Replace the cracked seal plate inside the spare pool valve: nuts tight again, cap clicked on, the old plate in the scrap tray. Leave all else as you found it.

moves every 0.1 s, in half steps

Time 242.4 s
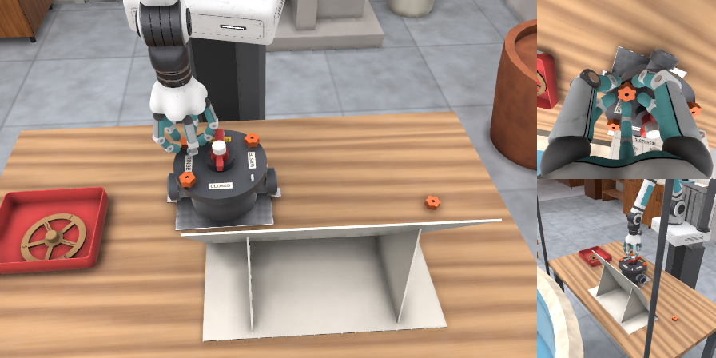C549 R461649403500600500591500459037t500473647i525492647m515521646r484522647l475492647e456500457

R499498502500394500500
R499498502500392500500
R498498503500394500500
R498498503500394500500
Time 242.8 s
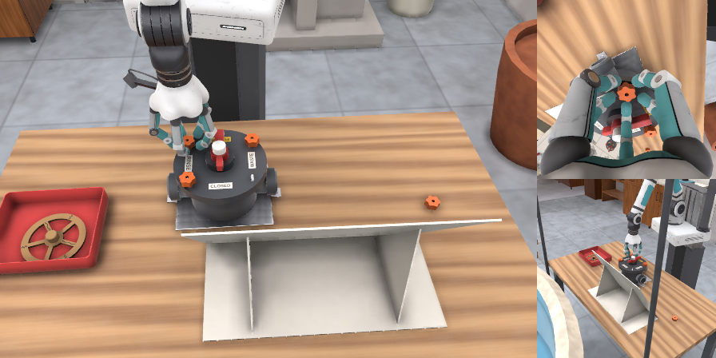C549 R461649403500600500593500536037t500473647i525492647m515521646r484522647l475492647e456500457

R497500501498394499500
R497502501498394499500
R498504503500402500500t500504500i497501500m499498500r502497500l503501500
R498504503500420500500t500507500i493502500m497495500r504494500l506502500
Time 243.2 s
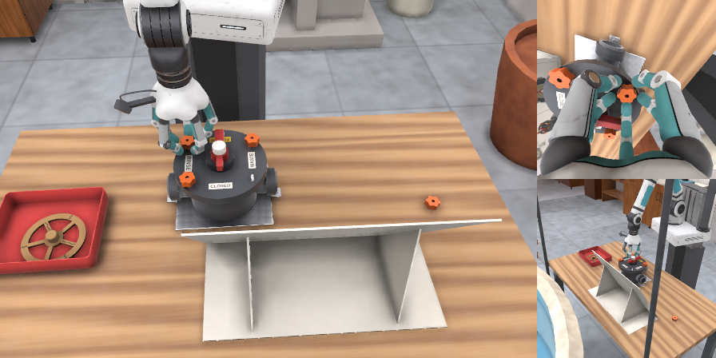C549 R461650403500600500545500589035t500475647i524492647m515521646r485521647l476492647e456500457

R499502502500444500500t500507500i490503500m495492500r506492500l509503500
R499500502500474500500t500505500i495501500m497496500r504495500l505502500
Rt500501500i494502500m499500500r504495500l506502500
R497498501498500499500t500508496i489503494m494492495r507491494l509503495
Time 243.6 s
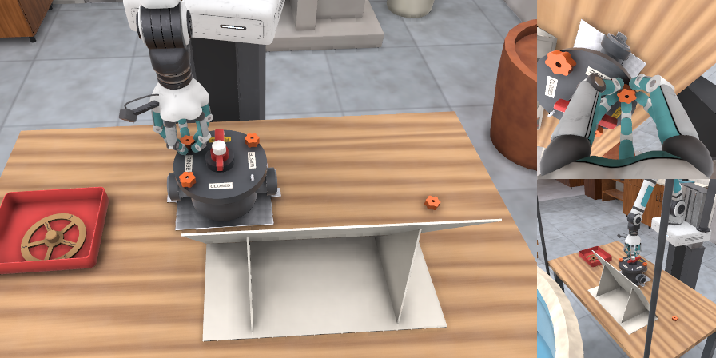C549 R461650403500600500529500596026t500480647i519494648m513518647r488516648l481494648e456501456

Rt500515492i479506487m488482488r513483487l519507488
Rt500517490i476507483m486479485r515480483l522507484
R499498502500512500500t500515491i479506486m488482487r513482486l519507487
R499498502500534500500t500514492
